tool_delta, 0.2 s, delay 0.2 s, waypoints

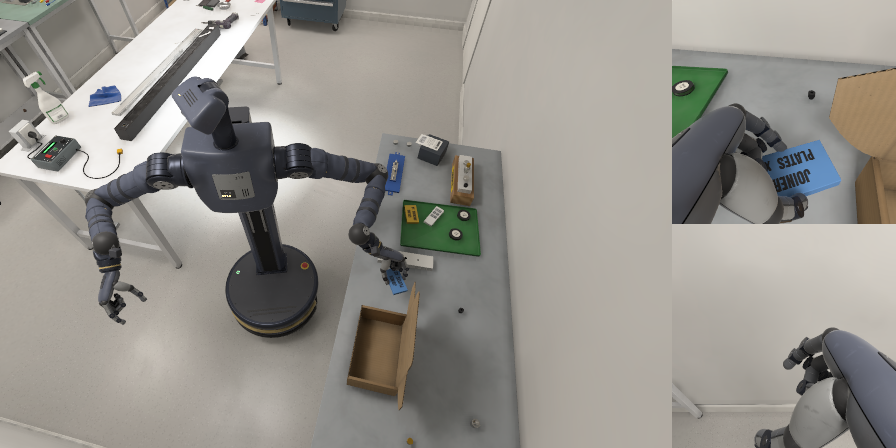R -634 1074 449, 56 77 -31, -48 0 -88, 47, tips 15 4 124, 15 89 126, 6 43 75, -10 40 66, -21 39 60. L 218 1143 594, 16 83 -53, -96 1 -28, 31, tips 15 -16 124, 15 -77 125, 6 -45 62, -11 -43 56, -22 -42 51. Base. Camera 2126, 0 81 59, 100 -1 0

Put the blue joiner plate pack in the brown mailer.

R500500500t500500500i500500500m500500499r500500501l500499500 L567556543484500523485t501482497i502517497m500501501r500500500l501501501 B500500500
